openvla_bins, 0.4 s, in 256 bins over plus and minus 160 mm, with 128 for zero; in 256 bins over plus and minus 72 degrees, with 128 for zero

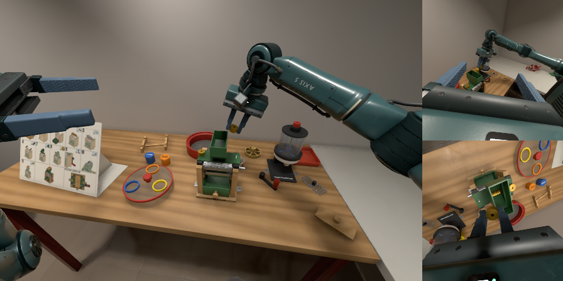R 73 -42 507, -23 70 68, -94 -34 3, 25. L -190 -64 244, 90 -19 40, 43 60 -68, 110. Base. Camera 1435, 0 -83 -55

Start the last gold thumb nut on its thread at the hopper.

146 168 165 113 132 106 0 128 128 128 128 128 128 255 128 128 128
